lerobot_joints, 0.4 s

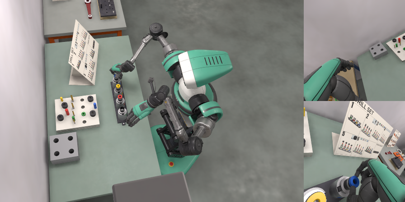R joints 66 93 -74 132 -133 88 -78, 377 -416 127, 0 -1 -100, 51 -86 1, 14, tips 17 27 107, 18 66 108, 6 45 62, -10 42 56, -22 42 51. L joints 119 37 -57 92 81 -115 50, 437 153 539, 0 0 -100, -100 0 0, 96, tips 15 12 123, 21 -106 124, 4 -106 125, -13 -107 122, -28 -104 102. Torso joints 314. Base. Camera 734 785 1834, -26 -46 -85, -92 38 8
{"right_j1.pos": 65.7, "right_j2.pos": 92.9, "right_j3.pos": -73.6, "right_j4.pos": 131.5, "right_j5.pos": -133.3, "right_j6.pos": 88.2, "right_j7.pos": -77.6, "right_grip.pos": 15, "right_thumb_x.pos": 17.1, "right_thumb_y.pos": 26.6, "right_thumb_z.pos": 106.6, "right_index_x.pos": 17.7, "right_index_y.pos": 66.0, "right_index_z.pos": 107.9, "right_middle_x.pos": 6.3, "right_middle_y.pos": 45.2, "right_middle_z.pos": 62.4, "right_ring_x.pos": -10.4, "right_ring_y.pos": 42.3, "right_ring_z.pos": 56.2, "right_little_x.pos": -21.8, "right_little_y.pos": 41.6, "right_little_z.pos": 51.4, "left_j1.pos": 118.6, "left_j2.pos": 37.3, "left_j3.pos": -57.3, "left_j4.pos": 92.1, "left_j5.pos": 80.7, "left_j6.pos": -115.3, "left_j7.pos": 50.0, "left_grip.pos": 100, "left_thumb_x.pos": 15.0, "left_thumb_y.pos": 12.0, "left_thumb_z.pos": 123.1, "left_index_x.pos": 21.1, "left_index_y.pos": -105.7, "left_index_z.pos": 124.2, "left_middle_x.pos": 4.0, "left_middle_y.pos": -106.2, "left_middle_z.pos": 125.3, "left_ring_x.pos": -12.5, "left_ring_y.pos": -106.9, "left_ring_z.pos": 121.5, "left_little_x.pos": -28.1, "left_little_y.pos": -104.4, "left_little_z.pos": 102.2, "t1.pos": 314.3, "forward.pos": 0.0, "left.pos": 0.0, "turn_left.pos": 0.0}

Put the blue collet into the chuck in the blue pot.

{"right_j1.pos": 65.4, "right_j2.pos": 92.9, "right_j3.pos": -73.8, "right_j4.pos": 131.3, "right_j5.pos": -133.6, "right_j6.pos": 87.8, "right_j7.pos": -77.3, "right_grip.pos": 17, "right_thumb_x.pos": 16.8, "right_thumb_y.pos": 24.6, "right_thumb_z.pos": 106.6, "right_index_x.pos": 17.7, "right_index_y.pos": 68.4, "right_index_z.pos": 107.8, "right_middle_x.pos": 6.3, "right_middle_y.pos": 44.9, "right_middle_z.pos": 62.6, "right_ring_x.pos": -10.6, "right_ring_y.pos": 42.6, "right_ring_z.pos": 55.8, "right_little_x.pos": -21.3, "right_little_y.pos": 41.1, "right_little_z.pos": 51.8, "left_j1.pos": 118.6, "left_j2.pos": 37.2, "left_j3.pos": -57.4, "left_j4.pos": 92.0, "left_j5.pos": 80.6, "left_j6.pos": -115.3, "left_j7.pos": 50.0, "left_grip.pos": 100, "left_thumb_x.pos": 15.0, "left_thumb_y.pos": 12.0, "left_thumb_z.pos": 123.1, "left_index_x.pos": 21.1, "left_index_y.pos": -105.7, "left_index_z.pos": 124.2, "left_middle_x.pos": 4.0, "left_middle_y.pos": -106.2, "left_middle_z.pos": 125.3, "left_ring_x.pos": -12.5, "left_ring_y.pos": -106.9, "left_ring_z.pos": 121.5, "left_little_x.pos": -28.1, "left_little_y.pos": -104.4, "left_little_z.pos": 102.2, "t1.pos": 314.2, "forward.pos": 0.0, "left.pos": 0.0, "turn_left.pos": 0.0}
